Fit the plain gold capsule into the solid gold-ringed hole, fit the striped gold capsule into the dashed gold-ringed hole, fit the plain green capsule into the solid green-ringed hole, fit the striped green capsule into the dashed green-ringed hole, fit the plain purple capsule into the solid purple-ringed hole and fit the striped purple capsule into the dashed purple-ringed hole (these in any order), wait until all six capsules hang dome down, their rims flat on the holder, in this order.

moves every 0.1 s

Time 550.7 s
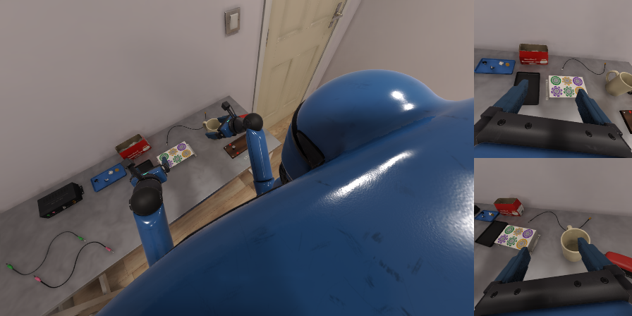C561 R471646370428557539547500588094e531653280 L415640317461556573588500548094e449653210

hold
hold
hold
hold
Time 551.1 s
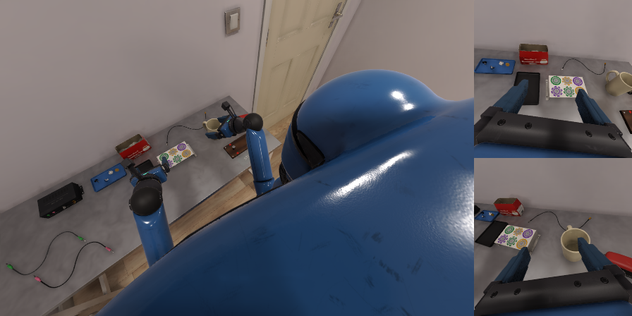C561 R471646370428557539547500588094e531653280 L415640317461556573588499548094e449653210

hold
hold
hold
hold
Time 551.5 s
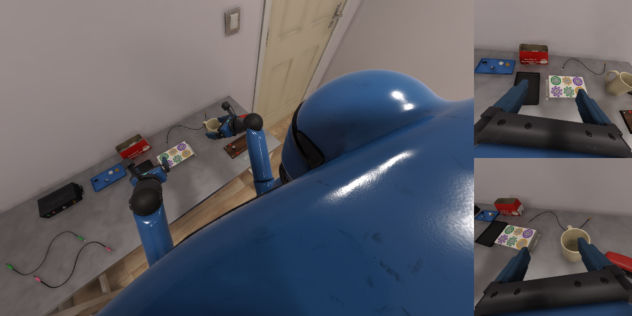C561 R471646370428557539547500588094e531653280 L415640317461556573588499548094e449653210

hold
hold
hold
hold
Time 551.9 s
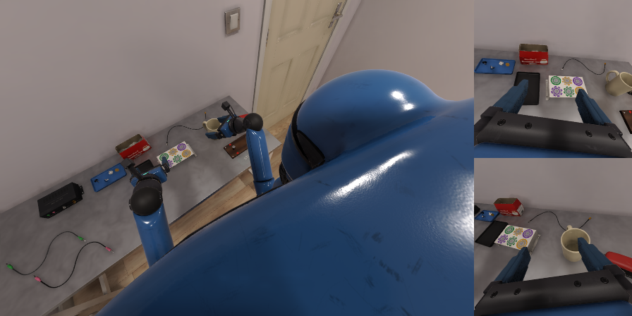C561 R471646370428557539547500588094e531653280 L415640317461556573588499548094e449653210

hold
hold
hold
hold
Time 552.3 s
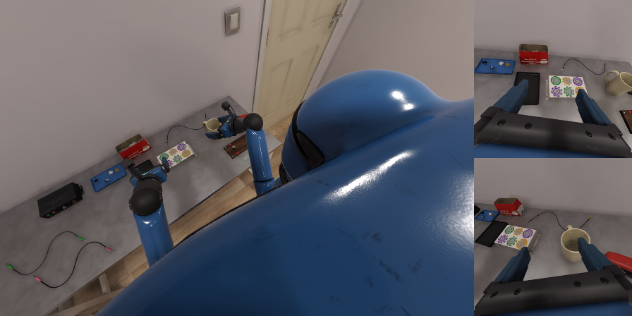C561 R471646370428557539547500588094e531653280 L415640317461556573588499548094e449653210

hold
hold
hold
hold
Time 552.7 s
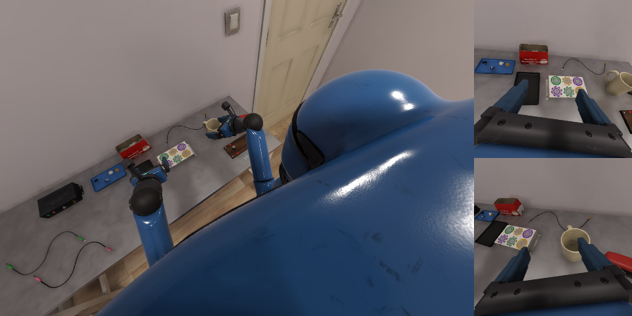C561 R471646370428557539547500588094e531653280 L415640317461556573588499548094e449653210

done
